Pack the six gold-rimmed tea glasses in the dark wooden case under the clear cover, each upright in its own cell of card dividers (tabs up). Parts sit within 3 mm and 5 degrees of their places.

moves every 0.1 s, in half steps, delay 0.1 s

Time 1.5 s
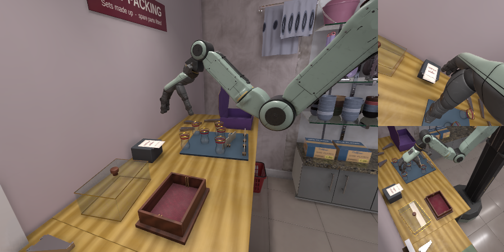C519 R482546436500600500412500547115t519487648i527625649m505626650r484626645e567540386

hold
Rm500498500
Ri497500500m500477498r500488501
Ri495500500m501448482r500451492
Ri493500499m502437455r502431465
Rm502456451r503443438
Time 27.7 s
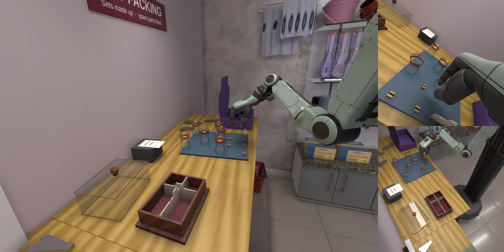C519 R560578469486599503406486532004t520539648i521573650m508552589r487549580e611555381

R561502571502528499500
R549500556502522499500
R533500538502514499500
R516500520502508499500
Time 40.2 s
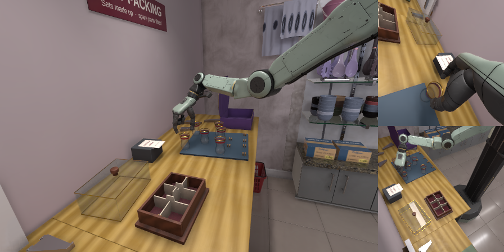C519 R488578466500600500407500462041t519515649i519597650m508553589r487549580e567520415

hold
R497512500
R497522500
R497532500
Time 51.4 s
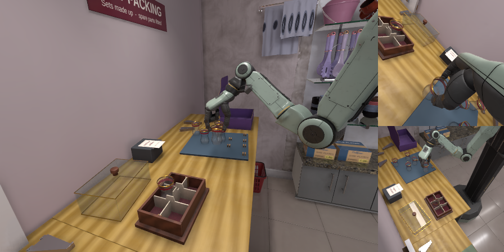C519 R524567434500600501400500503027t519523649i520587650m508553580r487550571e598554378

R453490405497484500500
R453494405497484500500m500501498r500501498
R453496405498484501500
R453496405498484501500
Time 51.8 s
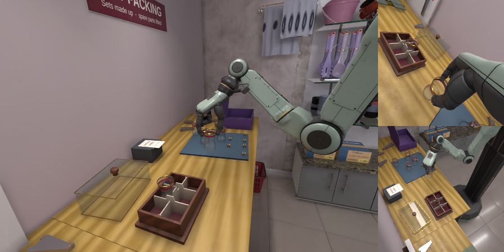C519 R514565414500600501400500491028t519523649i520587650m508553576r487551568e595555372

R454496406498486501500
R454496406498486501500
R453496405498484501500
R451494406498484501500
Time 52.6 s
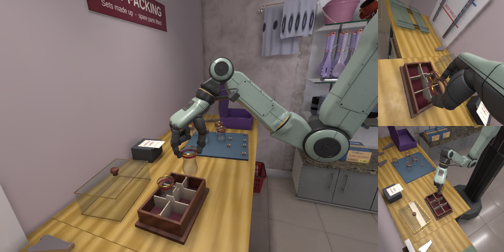C519 R493564372500600501405501469028t519523649i520587650m508554576r487551567e587555362

R475496449498492501500
R485496471498496501500
R493496488498498501500
R499498498
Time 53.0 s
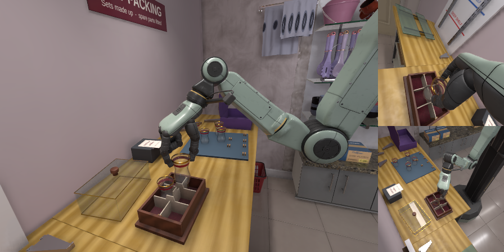C519 R488563362500600501407501464028t519523649i520587650m508554576r487551567e584554359

hold
hold
R501512502
R501526502
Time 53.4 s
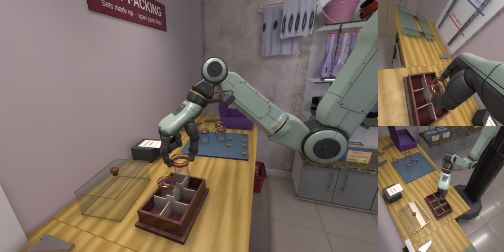C519 R488564362500600501407500463028t519523649i520587650m508554576r487551567e583554359

R503542500
R501554502498500501500
R501564502
R500564500
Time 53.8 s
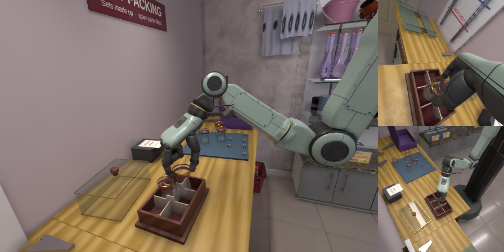C519 R488574362500600500407500463028t519523649i520587650m508554576r487551567e588555358

R502556499
R502542499
R502526499
R500516500t500510499i501491499r500501500
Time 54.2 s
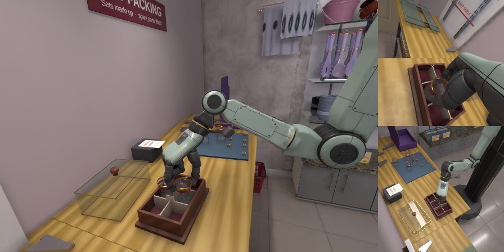C519 R488586362500600500407500463028t519523649i520587650m508554576r487551567e593557357

R500508500t500503500i500497500r500501500
Rt500499500i500500499r500499500
Ri500500499r500499500
Rt500499500i501500500
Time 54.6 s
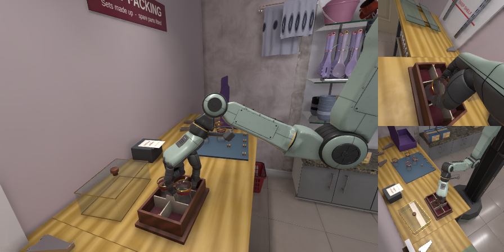C519 R488587362500600500407500463030t519522649i519588650m508554576r487551567e594557357

R500502500t500499500i500501501
R500500500t500497500i500502501
R500496500t500494500i500506500m500499503r500499502
R500492500t500493500i500508500m500499507r500499506
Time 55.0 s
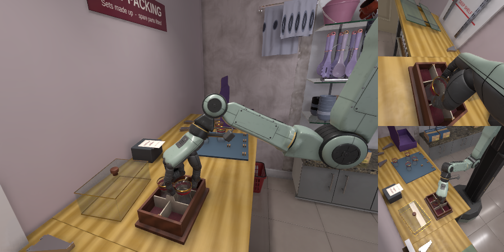C519 R488587362500600500407500463033t519520649i520590650m508554576r487551567e594557357

Rt500496500m500498509r500498509
Rm500500507
Rm500500506r500499505
Rr500500503
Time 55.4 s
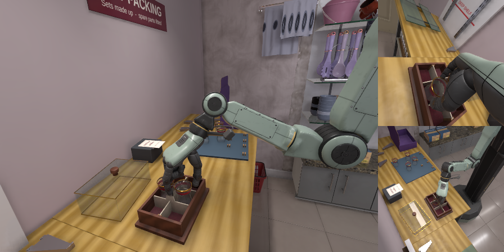C519 R488587362500600500407500463041t519515649i520598650m508552586r487548576e594557357

R500498500
R500486500r500500502
R501470504m500501501r500500501
R505458522500502500500
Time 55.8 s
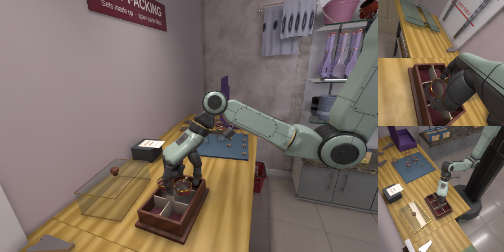C519 R488585362500600500407500463041t519515649i520598650m508552589r487548579e593557357

R509456544502506499500
R517472570500510497500
R521492591499512498500
R521500601500512500500
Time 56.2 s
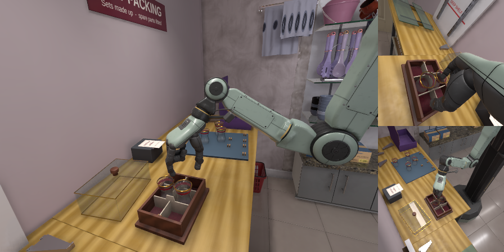C519 R491577374500600500405500469041t519515649i520598650m508553590r487548580e591556360

R522502602500512500500
R524502601500512500500
R523502599502512499500
R523500599502512499500
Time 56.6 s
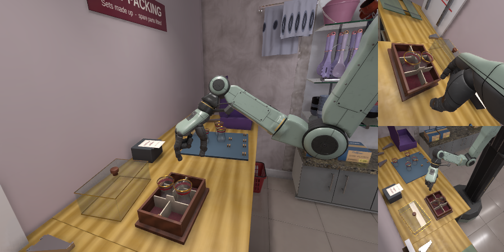C519 R496578397500600499403499477041t519515649i520598650m508553590r487548580e591555366

R524500601502514499500
R523502599502514499500
R523500599503512500500
R523500599503512500500
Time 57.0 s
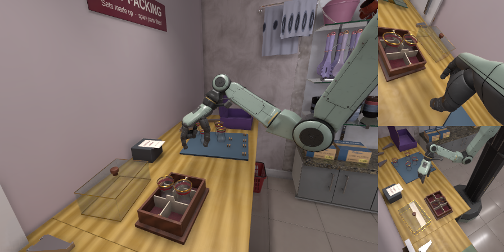C519 R501578419500600499401500487041t519515649i520598650m508553590r487548580e590554374

R523500599502514499500
R523502599502514499500
R521502601502512499500
R521500601503512500500
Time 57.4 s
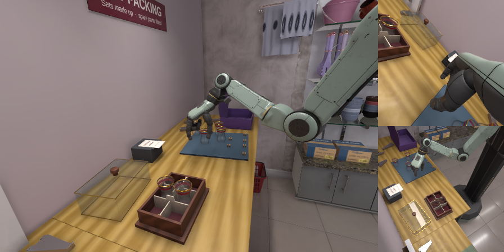C519 R506578441500600499400500497041t519515649i520598650m508553590r487548580e588550384

R523500599501512502500
R524500598500512500500
R524500598502514499500
R521500591503512500500
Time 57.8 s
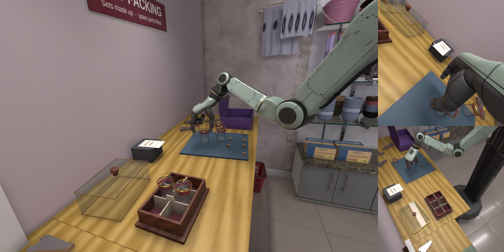C519 R511578463500600499400500506041t519515649i520598650m508553590r487548580e587544396

R516500579503510500500
R512500557503508500500
R509500534
R503498513502502499500
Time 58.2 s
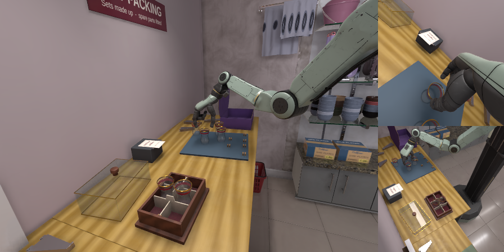C519 R515579479500600500401500513041t519515649i520598650m508553590r487548580e586538406

R500498503
hold
hold
R499510498
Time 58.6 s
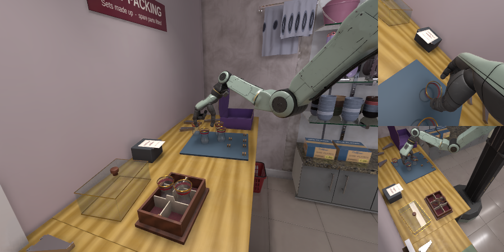C519 R515578480500600500401500513041t519515649i520598650m508553590r487548580e586537407

R499522498
R500532497
R499536498501502502500t500502500i500499500
R499532498t500505500i500496500
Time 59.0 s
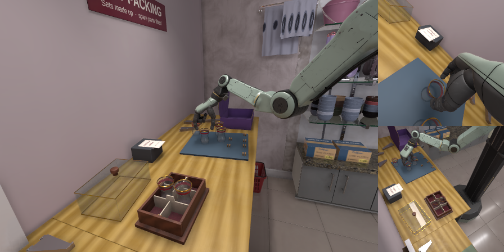C519 R515584480500600500401500514041t519515649i520598650m508553590r487548580e586538406

R500520500
R502510499t500504500i500495500
Rt500504500i500495500
Rt500504500i500494500
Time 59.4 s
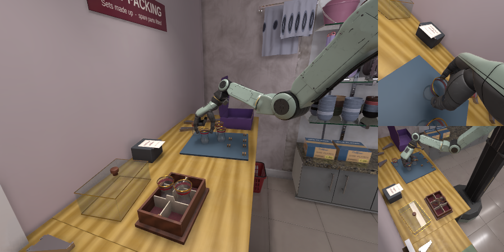C519 R515588479500600500401500514034t519520649i520593650m508553590r487548580e587539405

Rt500504500i500494500
Rt501499500i500498500
Rt501504499i501494499m500500499r500500499
Rt501509499i501491498m500499496r500500497
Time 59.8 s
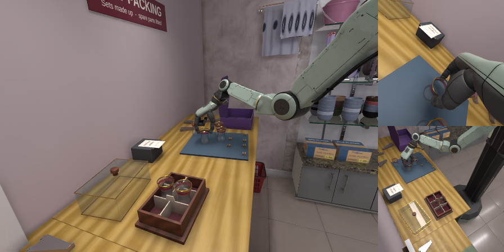C519 R515588479500600501401500514031t520521649i520589651m508553590r487548580e587539405

R500494500t500512498i501488497r500500496
R499480498i501489498m500500496r500500496
R495462491500502500500t500513498i501489498m500500496r500500497
R488448469500508500500m500500496r500500497
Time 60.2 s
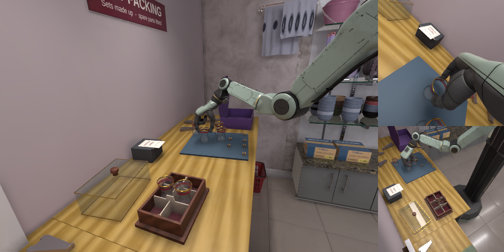C519 R515585479500600501401500515028t519522649i520587650m508552585r487548575e587539405

R478444443500514500500m500500496r500501497
R471450421500518500500
R466458409500522500500m500500496r500501497
R465462408499524498500
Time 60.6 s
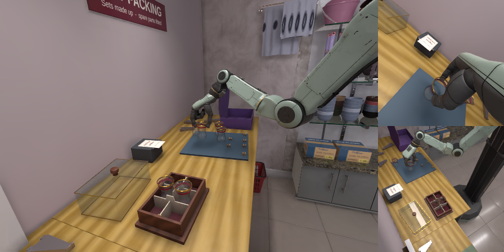C519 R510574466499600501403499526028t519523649i520587650m508552580r487549572e586544397

R465466408499522498500m500501497r500501497
R464472406500522500500
R464478403498522501500
R464484403497522500500m500501499r500501499
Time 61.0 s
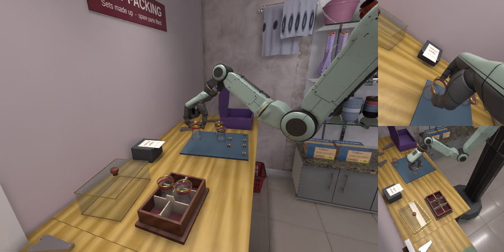C519 R502567445500600501410499543029t519523649i520587650m508553576r487550568e585549383

R461490403499524498500
R461492403500524500500
R463494402500522500500
R464494403500522500500
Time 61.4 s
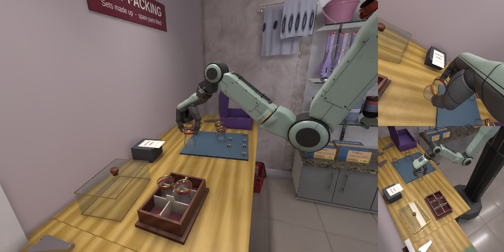C519 R493565423500600501419499559029t519523649i520587650m508554576r487551568e584552372

R464494403500522500500
R463492402498522501500
R463492402497522500500
R463494402499524498500
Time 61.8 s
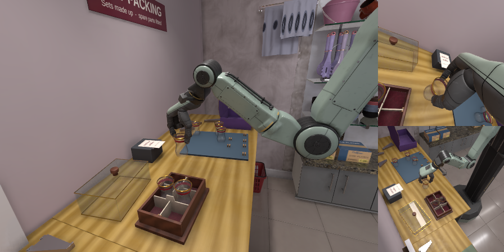C519 R485564402500600501431499572029t519523649i520587650m508554576r487551568e581553363

R461494403500524500500
R461494403500522500500
R463496402499522498500
R463498402497522500500
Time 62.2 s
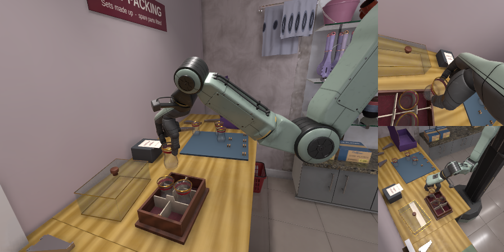C519 R477563380500600501445499583029t519523649i520587650m508554576r487551568e573550354

R466500405498522501500
R469500412500520500500
R472500426500516500500
R480500449499512498500
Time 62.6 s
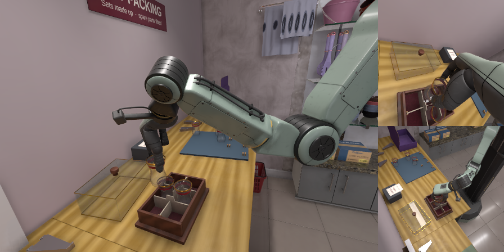C519 R470563360500600501459499591029t519523649i520587650m508554576r487551568e564545344

R489500470497508500500
R496498488
hold
hold
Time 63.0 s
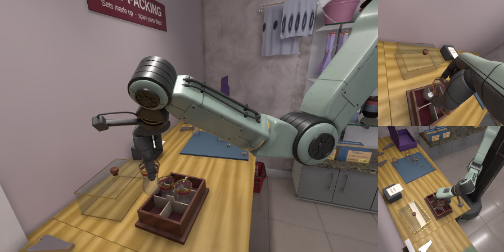C519 R467564354500600500464500593029t519523649i520587650m508554576r487551568e559542340

hold
R501510502
R501526502
R501544502
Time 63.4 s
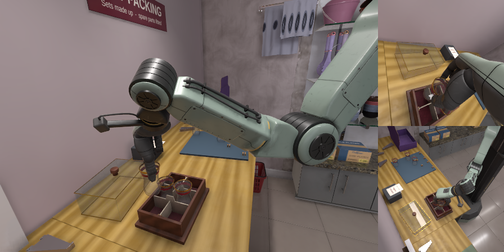C519 R467565354500600500464500593029t519523649i520587650m508554576r487551568e560542341

R502556499
R502564499
R500564500
R501552502
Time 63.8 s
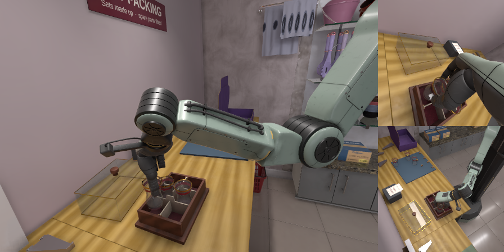C519 R468579354501600500464500593029t519523649i520587650m508554576r487551568e563544341

R500538500
R500526500
R502516499t500509499i501491499
R503508500t500503500i500497500
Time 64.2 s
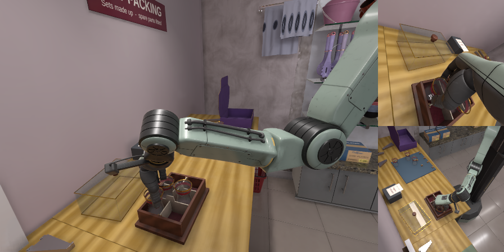C519 R467587354500600500464500593029t519523649i520587650m508554576r487551568e565546342

Rt500499500i500501500
R500500500
Rt500499500
Rt500499500i500501500
R500500500t500499500
R500498500t500496500i500505500m500500501r500500501
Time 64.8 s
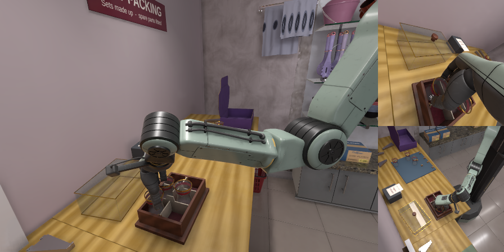C519 R468587354500600500464500593032t519520649i519590650m508554576r487551568e566546342

R501494502t500494500i500507500m500499506r500498506
Ri500506500m500500507r500499506
R500498500m500500507r500499507
Rm500500507r500499506
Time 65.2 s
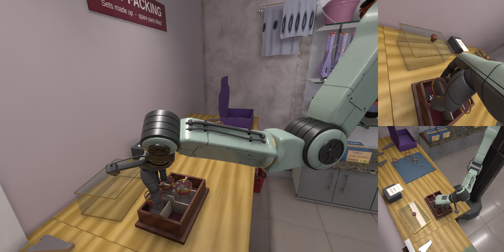C519 R468587354500600500464500593041t519515649i519597650m508554582r487550573e566546342

Ri500501500m500499506r500499505
R500498500m500499504r500499503
R500484500
R501468504502498499500
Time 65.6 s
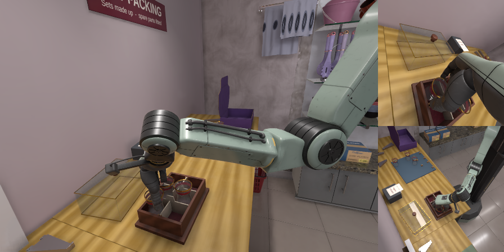C519 R468586354500600500464500593042t519514649i519597650m508553589r487548579e566546342

R512458521502494499500
R524458543500490500500
R538474567500486500500
R548492587500480500500
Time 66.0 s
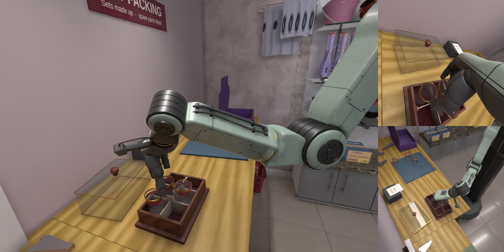C519 R471577360500600501458500591042t519514649i519597650m508552589r487548579e567547344

R553502593500478500500
R552502591500478500500
R551500590500478500500
R550500593500480500500
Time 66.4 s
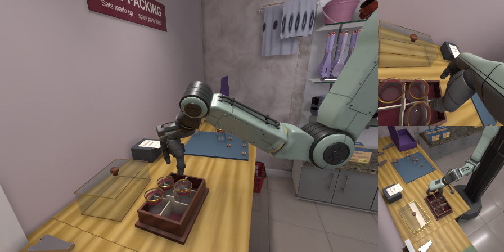C519 R482577381500600500444500583042t519514649i519598650m508552589r487548579e580553352

R550502593500480500500
R552502591500478500500
R552500591503478500500
R550500593503480500500
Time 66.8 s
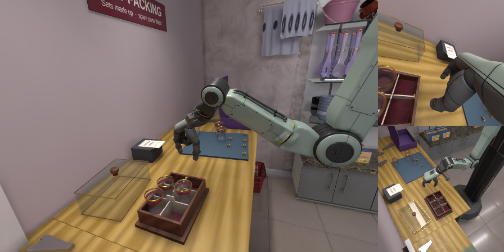C519 R494578401500600500431500572042t519514649i519598650m508552589r487548579e591556358

R552502591500480500500
R550500593500478500500
R550502593502478499500
R549502591502480499500
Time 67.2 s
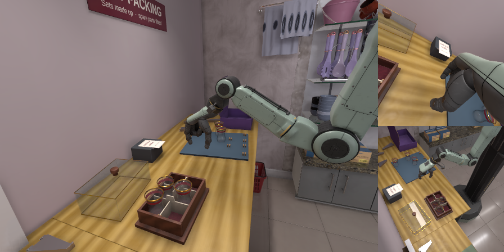C519 R505578421500600500420500559042t519514649i519598650m508552589r487548579e596557363

R551500590501480502500
R552500591500478500500
R552500591502478499500
R550500593502478499500
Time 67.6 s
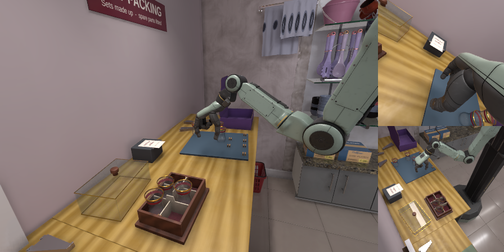C519 R516578442500600500411500545042t519514649i519598650m508552589r487548579e597556372

R550502593500478500500
R550500593500480500500
R552500591502480499500
R551500590502478499500
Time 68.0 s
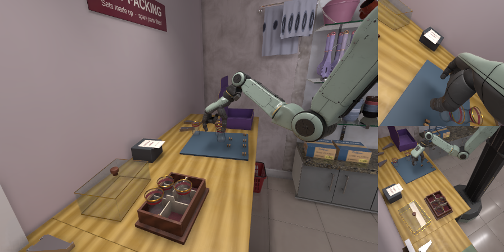C519 R528578462500600500405500530042t519514649i519598650m508552589r487548579e597552385

R546500584500480500500
R540500573500484500500
R528500552502488499500
R519500531502492499500
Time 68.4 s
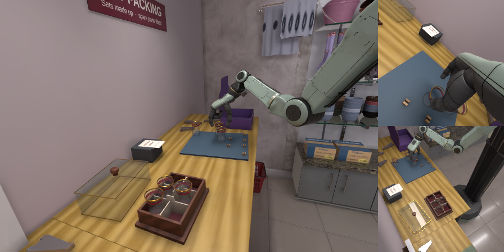C519 R537578480500600500401500516042t519514649i519598650m508552589r487548579e597544401

R507500512
R502498503
hold
hold
R499510498
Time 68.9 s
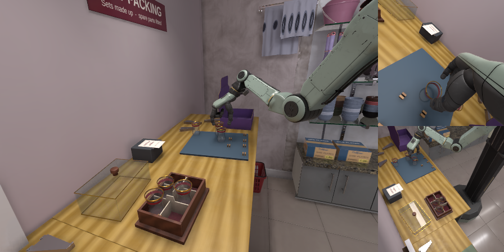C519 R539578482500600500401500513042t519514649i519598650m508552589r487548579e597542405

R498522497
R498532497
R499536498500502500500t500502500i500498500
R500532500t500505500i500495500
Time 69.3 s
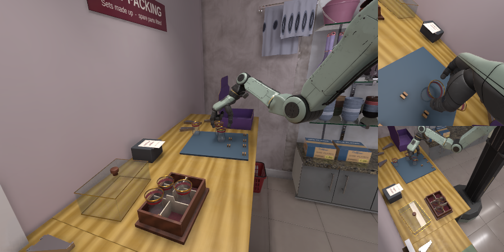C519 R539583482500600500401500513042t519514649i519598650m508552589r487548579e598543404

R501520502i500495500
R500508500t500505500i500495500
Rt500504500i500495500
Rt500504500i500495500
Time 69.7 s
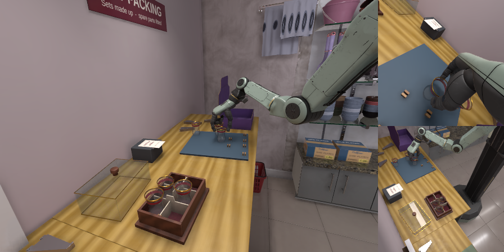C519 R539587482500600500401500514034t519519649i519592650m508552589r487548579e598543403

R500500500t500504500i500495500
Rt501499500i500498500
Rt501503499i501496499
R500498500t501508499i501492499m500500497r500500497
